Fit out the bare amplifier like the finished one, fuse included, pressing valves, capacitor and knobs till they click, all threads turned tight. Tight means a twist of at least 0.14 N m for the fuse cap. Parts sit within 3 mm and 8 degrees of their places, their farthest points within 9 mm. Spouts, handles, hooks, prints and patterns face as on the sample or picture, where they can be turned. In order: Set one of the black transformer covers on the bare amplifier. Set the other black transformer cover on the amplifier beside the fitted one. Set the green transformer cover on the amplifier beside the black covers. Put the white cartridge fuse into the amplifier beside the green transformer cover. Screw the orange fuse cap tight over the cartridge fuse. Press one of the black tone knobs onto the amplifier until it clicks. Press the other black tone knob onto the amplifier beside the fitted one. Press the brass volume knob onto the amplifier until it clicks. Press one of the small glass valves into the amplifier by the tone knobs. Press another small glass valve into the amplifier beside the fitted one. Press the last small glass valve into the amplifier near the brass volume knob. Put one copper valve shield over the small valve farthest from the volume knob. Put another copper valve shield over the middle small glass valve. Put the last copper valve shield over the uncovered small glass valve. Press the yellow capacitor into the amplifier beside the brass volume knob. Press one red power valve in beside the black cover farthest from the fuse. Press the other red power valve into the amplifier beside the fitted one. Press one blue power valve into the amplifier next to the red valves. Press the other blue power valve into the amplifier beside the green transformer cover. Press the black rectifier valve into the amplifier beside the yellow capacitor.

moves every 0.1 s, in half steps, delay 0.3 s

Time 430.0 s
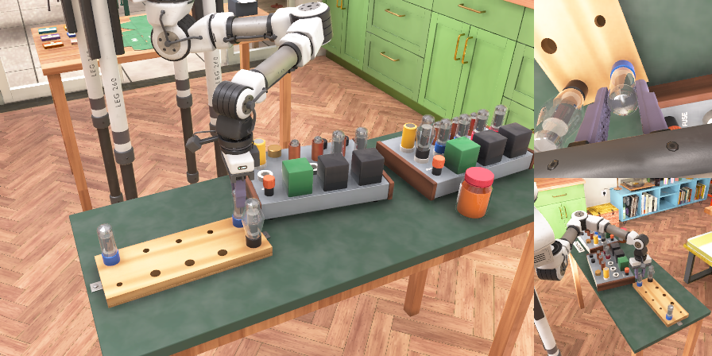C533 R483663477501600500474500597028e525592555

R524402522
R536406535
R553422551
R566442562
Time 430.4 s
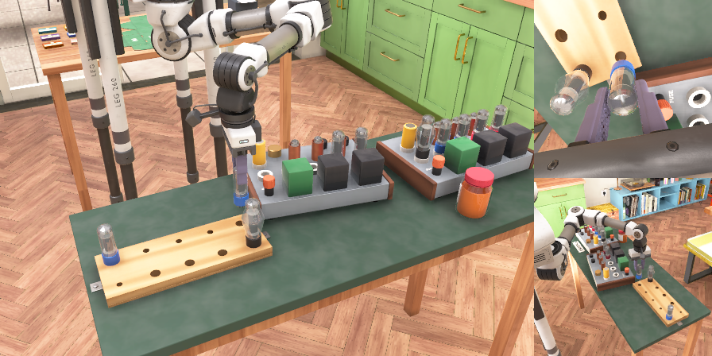C533 R485647478501600500474501597028e524586558

R574460570
R575470572
R578476575
R578480575
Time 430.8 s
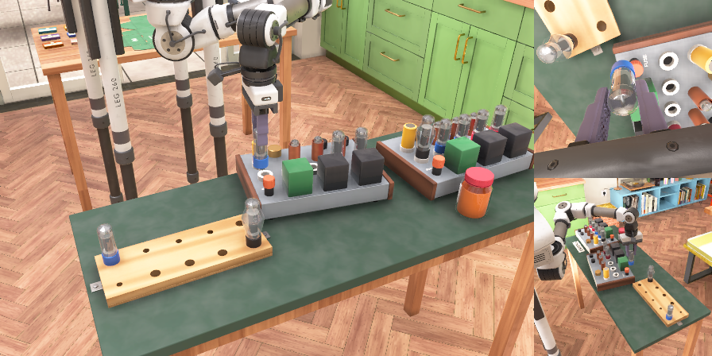C533 R497632490501600500474501597028e525579573

R579492574
R576510570
R561546558
R543574543
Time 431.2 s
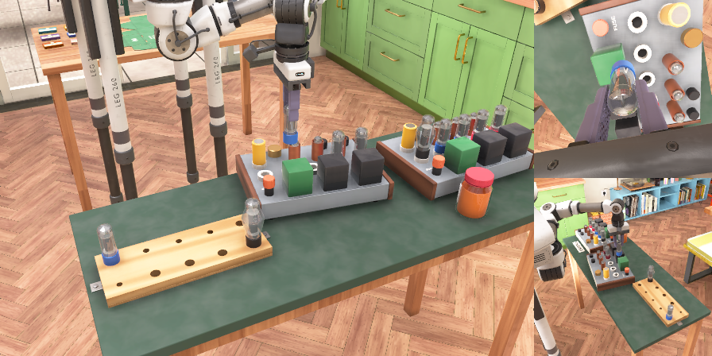C533 R512627504501600500474500597028e525580593

R525576523
R509562510
R501534503
R500510500
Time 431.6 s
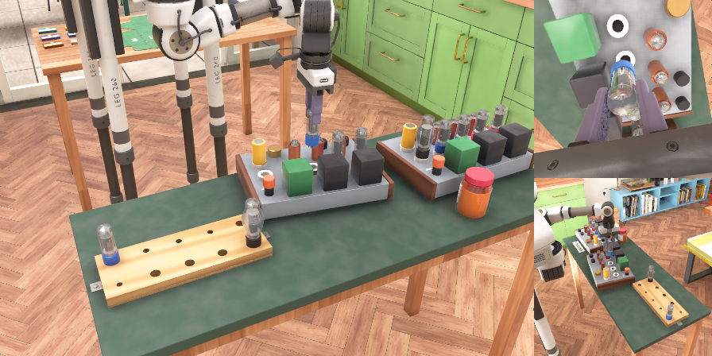C533 R526638518501600500474500597028e524587606

hold
hold
R500518500
R500536500
R500538500
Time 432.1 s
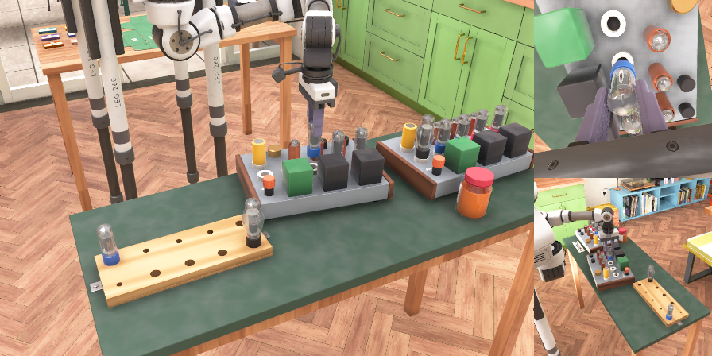C533 R526644518501600500474500597028e524591608

R500530500
R500524500
R498524499
R500524500
